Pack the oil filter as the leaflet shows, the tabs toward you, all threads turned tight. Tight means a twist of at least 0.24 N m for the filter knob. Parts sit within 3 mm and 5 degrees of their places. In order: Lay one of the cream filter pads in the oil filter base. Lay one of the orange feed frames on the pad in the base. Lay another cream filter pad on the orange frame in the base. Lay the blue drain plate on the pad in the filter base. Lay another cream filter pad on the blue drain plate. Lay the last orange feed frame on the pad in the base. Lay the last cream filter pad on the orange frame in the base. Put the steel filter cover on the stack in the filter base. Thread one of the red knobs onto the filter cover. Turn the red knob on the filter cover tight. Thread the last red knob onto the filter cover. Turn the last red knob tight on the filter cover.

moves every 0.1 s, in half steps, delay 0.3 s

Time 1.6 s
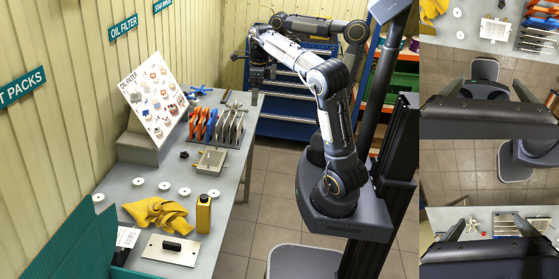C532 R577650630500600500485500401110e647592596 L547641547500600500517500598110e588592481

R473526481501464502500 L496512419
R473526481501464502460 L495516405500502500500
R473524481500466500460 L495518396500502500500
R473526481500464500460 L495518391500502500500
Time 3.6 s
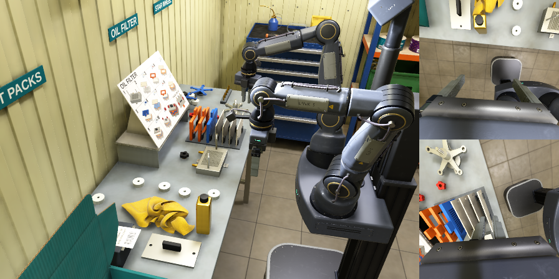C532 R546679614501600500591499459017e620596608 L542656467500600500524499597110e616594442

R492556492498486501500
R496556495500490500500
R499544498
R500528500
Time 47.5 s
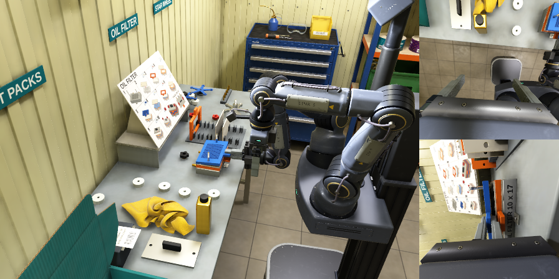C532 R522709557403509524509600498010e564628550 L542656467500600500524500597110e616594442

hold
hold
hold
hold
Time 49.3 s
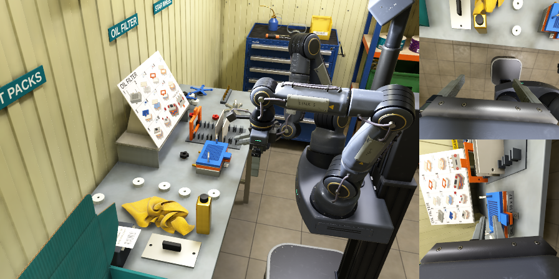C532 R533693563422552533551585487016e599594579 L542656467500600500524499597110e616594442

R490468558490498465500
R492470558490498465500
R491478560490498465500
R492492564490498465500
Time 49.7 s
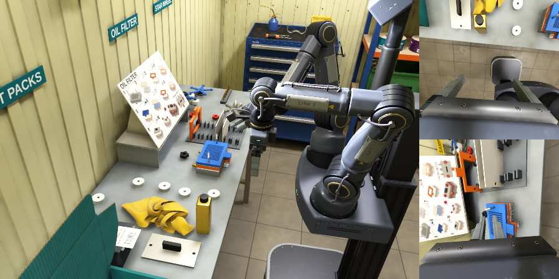C532 R530685576438574528572567481016e615592594 L542656467500600500524499597110e616594442

R495506565488498466500
R499516565486496467500
R499522565484496468500
R498524568484498468500
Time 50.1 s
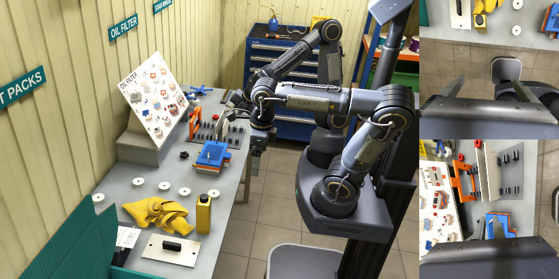C532 R527683588457587522585548477016e617593599 L542656467500600500524500597110e616594442

R500526567484496468500
R500526567484496468500
R500528556487498473500
R500532546490498480500
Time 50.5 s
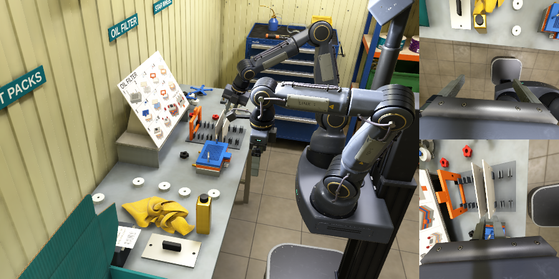C532 R526688605483598508595518475016e607597603 L542656467500600500524500597110e616594442

R503532527495500489500
R503528512498500494500
R501516502
R502504499
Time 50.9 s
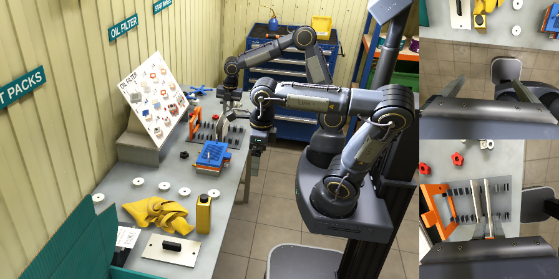C532 R526695615498600500597502475016e598603608 L542656467500600500524500597110e616594442

hold
hold
hold
hold
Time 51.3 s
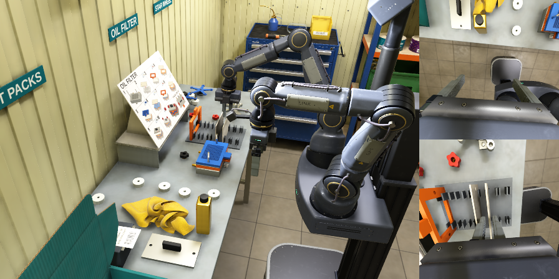C532 R526698616500600499597500475016e596604609 L542656467500600500524500597110e616594442

hold
R501498497
hold
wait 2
R502506499
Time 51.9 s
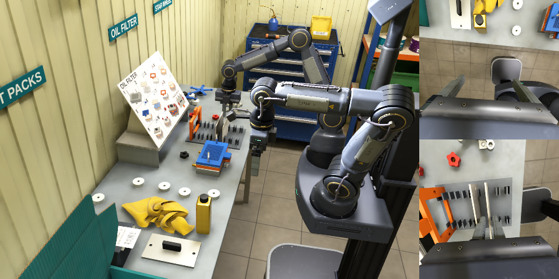C532 R526698615500600499597500476016e596604608 L542656467500600500524500597110e616594442

R500514500502500499500
R500522500
R502522499
R502518499
R502510499
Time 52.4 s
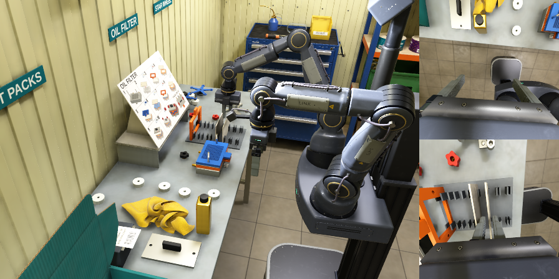C532 R526701615500600500597500476016e595605608 L542656467500600500524500597110e616594442

hold
hold
R502498499502500499484
hold
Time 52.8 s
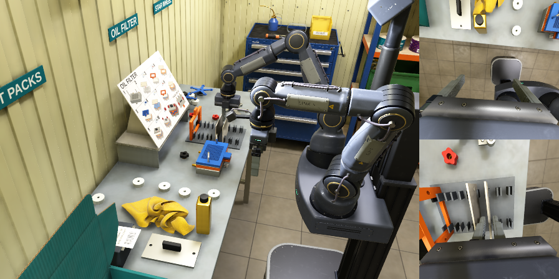C532 R526703615500600500597500475016e594606609 L542656467500600500524500597110e616594442

hold
hold
hold
hold
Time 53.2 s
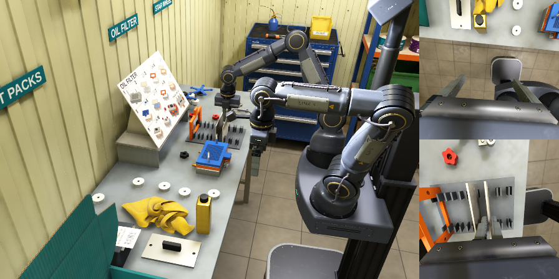C532 R526703615500600501597500475003e594606608 L542656467500600500524500597110e616594442

R502482499
R502460499
R502434499500500504500
R503416497501498508500
R507404491506498519500
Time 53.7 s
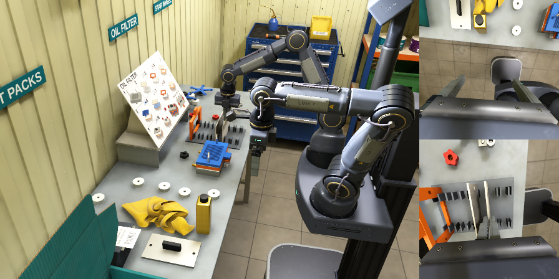C532 R526699615500600501597500475003e595604608 L542656467500600500524500597110e616594442

R506404484508500529500
R504426472511502532500
R497450462514502533500
R491476452516504532500
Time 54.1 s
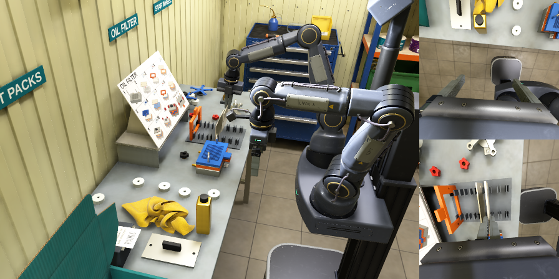C532 R526680613486599504596514476003e609597605 L542656467500600500524500597110e616594442

R488492444516504532500
R488498440518504532500
R489498437518506532500
R488498440516506532500
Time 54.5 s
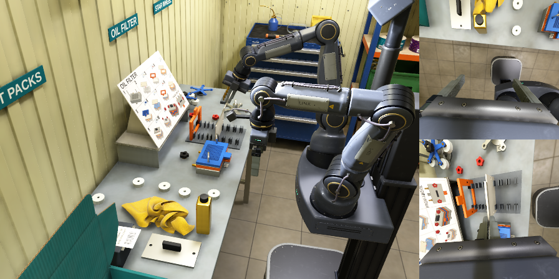C532 R524674603463591516589540477003e620594602 L542656467500600500524500597110e616594442

R488500440516504532500
R489506442514502533500
R490510446512502534500
R492518449508498536500
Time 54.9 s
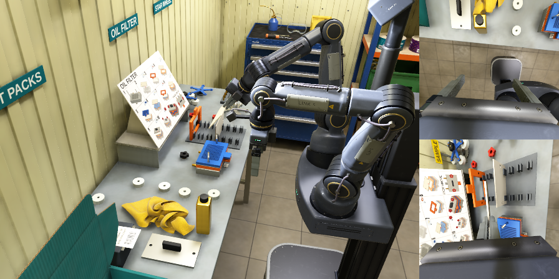C532 R522674590443577529575563481003e620592598 L542656467500600500524500597110e616594442

R494526450507494536500
R495530452507494536500
R493530453505492537500
R495530452503490538500
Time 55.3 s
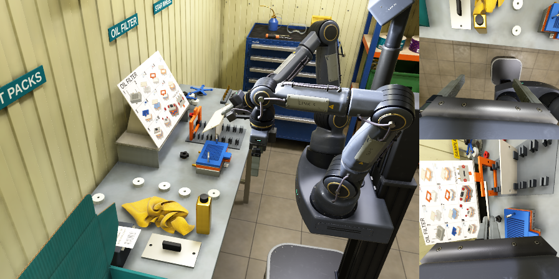C532 R519679577423554533554584489003e611592592 L542656467500600500524500597110e616594442

R497532451503490538500
R495530452504492535500
R496530454504492535500
R500532463504492531500
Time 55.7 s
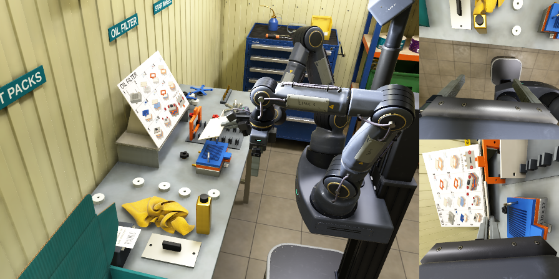C532 R518685567410533529532594494003e593598582 L542656467500600500524500597110e616594442

R502532473504494524500
R503526486503498516500
R502520495502500510500
R503510501
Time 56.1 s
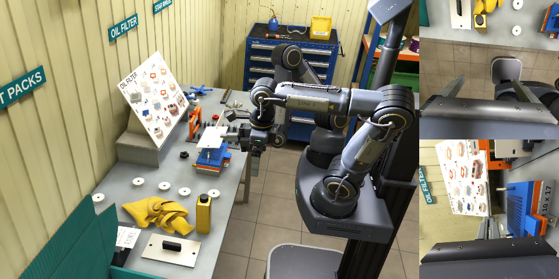C532 R517693559404511525511599498003e573611567 L542656467500600500524500597110e616594442

hold
hold
hold
hold
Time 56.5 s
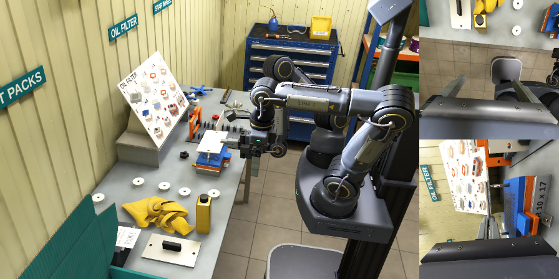C532 R518696558403507525507600499003e569616563 L542656467500600500524500597110e616594442

hold
R501500502
R502500504
R502498504
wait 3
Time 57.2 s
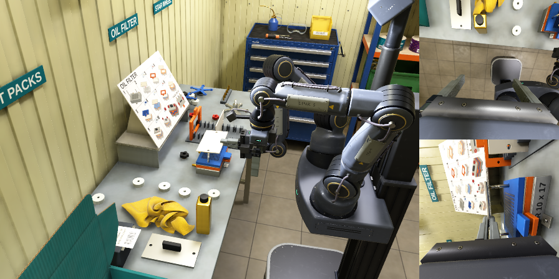C532 R517696558403507525507600499003e569616564 L542656467500600500524500597110e616594442

R502500499
hold
R504502498498500501500
R504504498
R503508501
R501512502499500498500
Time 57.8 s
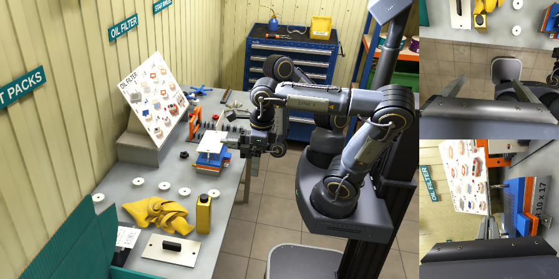C532 R517696558403507525507600499003e569617563 L542656467500600500524500597110e616594442

R501518502499500492500
R501522502496500486500
R501524502496500484500
R501524502496500484500
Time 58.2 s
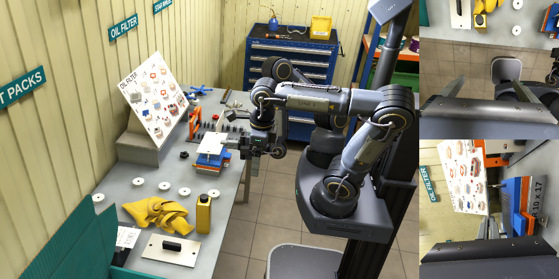C532 R518699558403508525508600498003e568618563 L542656467500600500524500597110e616594442

R501518502497500488500
R501512502497500493500
hold
hold
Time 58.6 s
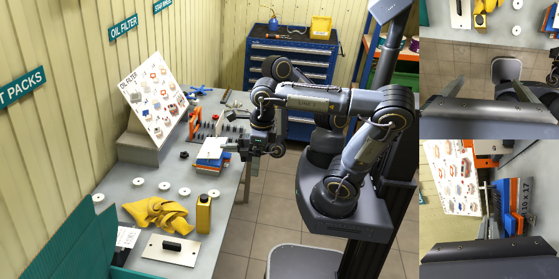C532 R518704558405520524519598495003e568617566 L542656467500600500524500597110e616594442

hold
R500498500500500500510
hold
hold
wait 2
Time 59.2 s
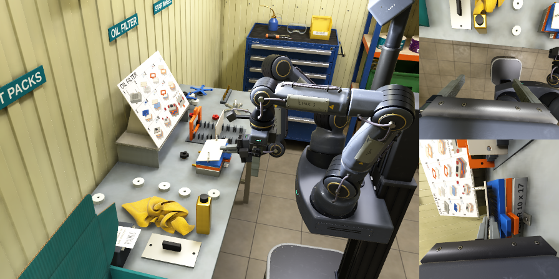C532 R518705558406522524522597494003e568617566 L542656467500600500524500597110e616594442

hold
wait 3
R516498497
R529498497
R533488497500504494500
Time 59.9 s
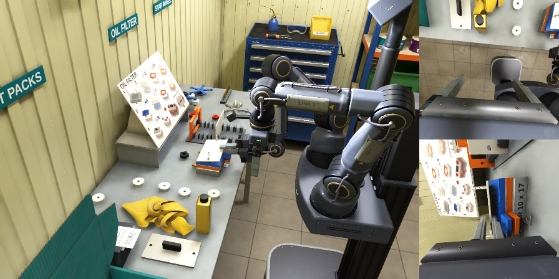C532 R518705558406522524521597494013e568617566 L542656467500600500524500597110e616594442

R533478501500508485500
R524466511500512478500
R515458520497512473508
R500456530495510467500
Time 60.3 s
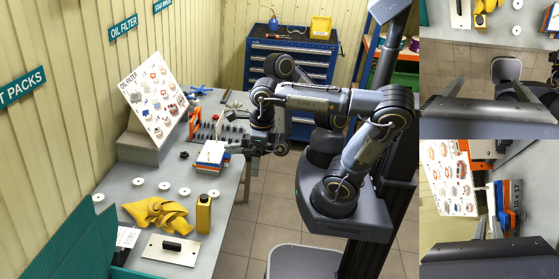C532 R524702558409530528529596493013e572612567 L542656467500600500524499597110e616594442

R486460543494508466500
R472464553492504466500
R461466562492502466500
R458468565492500466500
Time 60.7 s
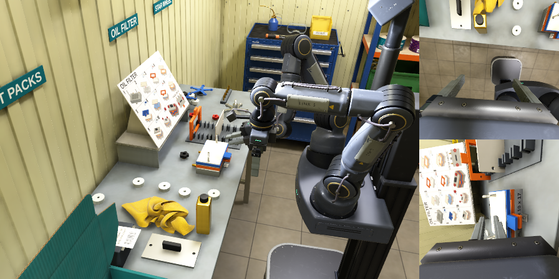C532 R523693565421552533551585487021e591599581 L542656467500600500524499597110e616594442

R456466566492500464500
R456466566490498465500
R458470565491498467500
R461478568491498467500
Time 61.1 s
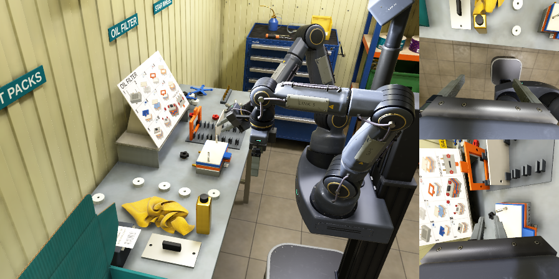C532 R513685580438572529571568481021e603595593 L542656467500600500524500597110e616594442

R464486569488498466500
R465496571486496467500
R466502573486496467500
R466506575484498468500
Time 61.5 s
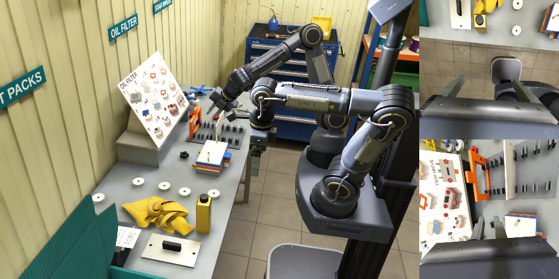C532 R504681593455586523584549477021e599599601 L542656467500600500524500597110e616594442

R466506575485498469500
R467504572486498471500
R469504570487498473500
R474510561488498477500
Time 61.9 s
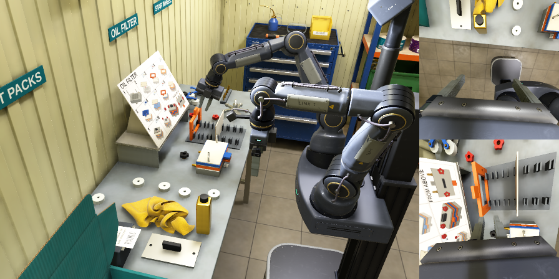C532 R496683609478597511594524475021e586610607 L542656467500600500524500597110e616594442

R478516551490498480500
R487522536495500487500
R494524518498500494500
R500514504
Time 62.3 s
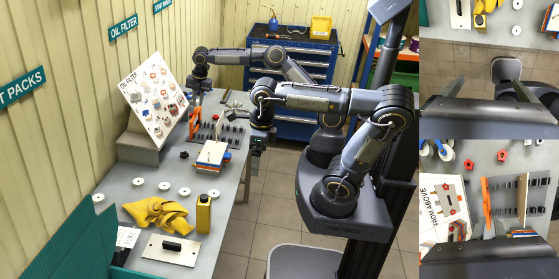C532 R490686624498600500597502475021e569628609 L542656467500600500524500597110e616594441

hold
R502498499
hold
hold
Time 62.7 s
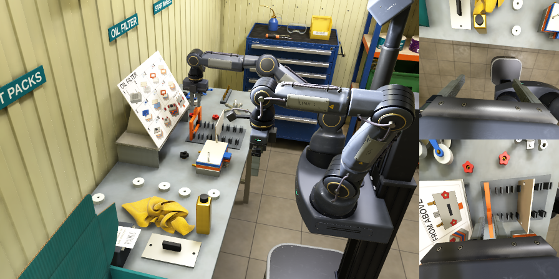C532 R489689625500600500597500475021e566633609 L542656467500600500524500597110e616594441

hold
hold
R503498497
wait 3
R502510499
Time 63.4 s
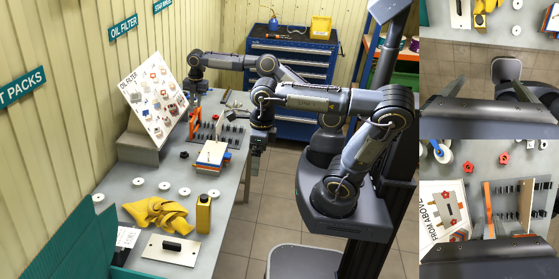C532 R489689624500600500597500475021e567632609 L542656467500600500524500597110e616594441

R502522499
R502530499502500499500
R504534498
R504528498500498500500
R504516500
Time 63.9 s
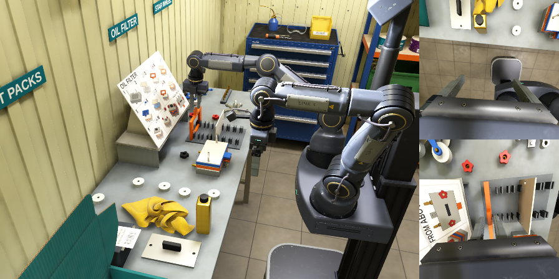C532 R489693624500600500597500475021e566633610 L542656467500600500524500597110e616594441

R502506499500500500500
hold
hold
R503498501500500500479
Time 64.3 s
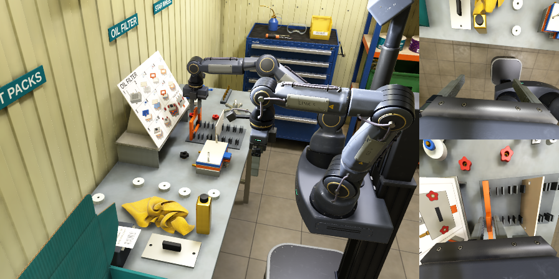C532 R489698624500600501597500476021e567634611 L542656467500600500524500597110e616594441

hold
hold
hold
hold
hold
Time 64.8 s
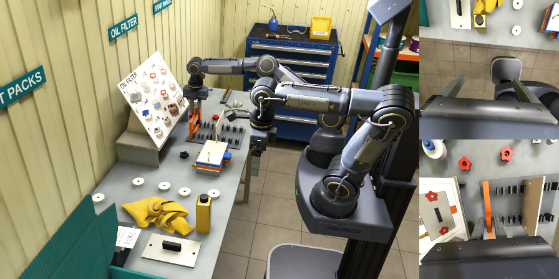C532 R489698624500600501597500476013e566634610 L542656467500600500524500597110e616594441

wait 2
R502480499
R504458498
R504432498502500504500
R505412496502500510500
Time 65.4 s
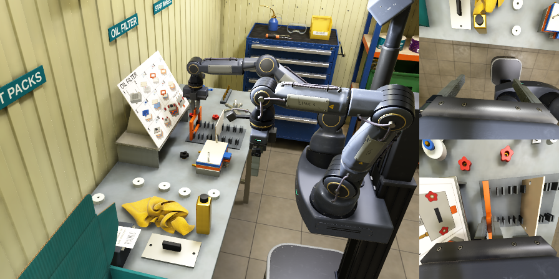C532 R489695624500600501597500476009e566634610 L542656467500600500524500597110e616594441

R511402489506500519500
R516408480508500529500
R520428465512502534500e589414506
R521454452514502533500
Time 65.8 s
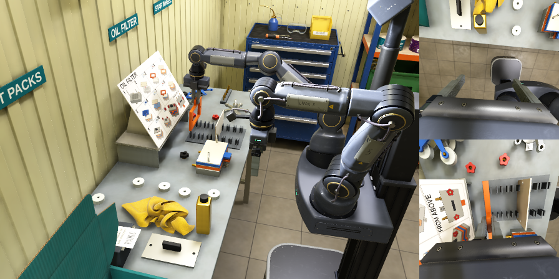C532 R490677623490599504596511476009e572624609 L542656467500600500524500597110e616594441

R522480439516502532500
R526496428516504532500
R529502425516506532500
R529504425518506532500
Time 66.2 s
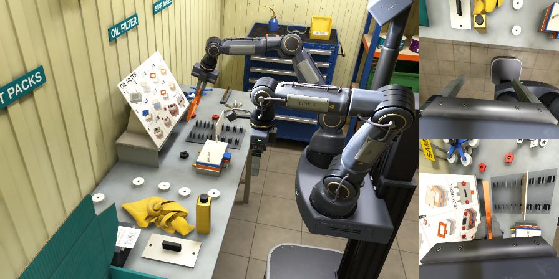C532 R495669611465592515590538477009e591607608 L542656467500600500524500597110e616594442

R529504425518504532500
R528504427516504532500
R530510431514502533500
R530516437512500534500
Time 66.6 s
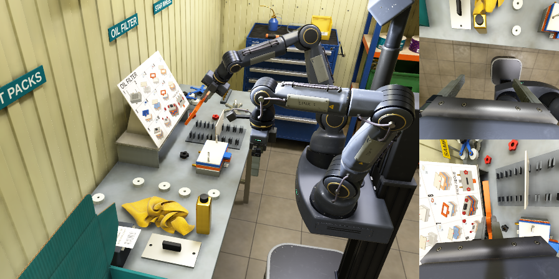C532 R500670597446580527578559480009e603598601 L542656467500600500524500597110e616594442

R532524441508498536500
R532532443507494536500
R534534447507492536500
R535536444505492537500
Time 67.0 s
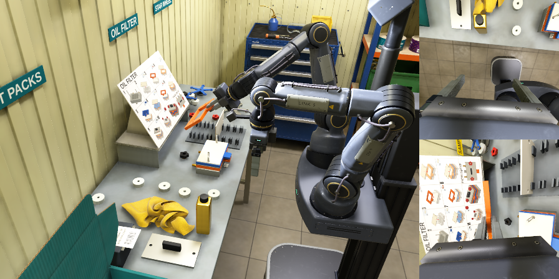C532 R506674583428561533560579487009e606594594 L542656467500600500524500597110e616594442

R533534445505492537500
R533534445505492537500
R535534444505490537500
R536536446505490537500
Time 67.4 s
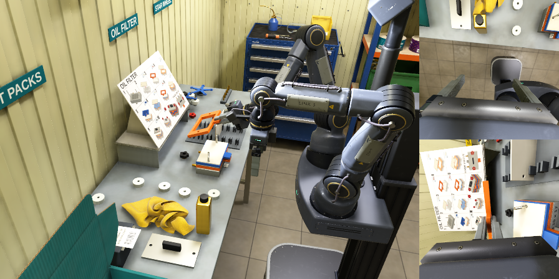C532 R514682571412537531537593494009e596597587 L542656467500600500524500597110e616594442

R530532457502494532500
R524532468502496525500
R513528486503498516500
R507522495502498510500
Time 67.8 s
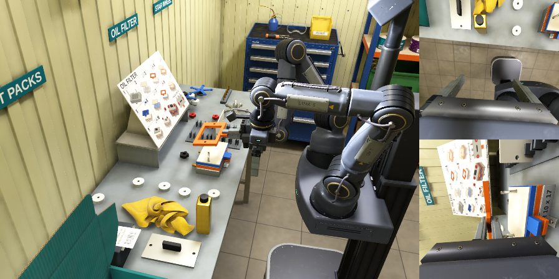C532 R521691558404510525510599498009e576609570 L542656467500600500524500597110e616594442

R503510501e487520479
hold
hold
hold
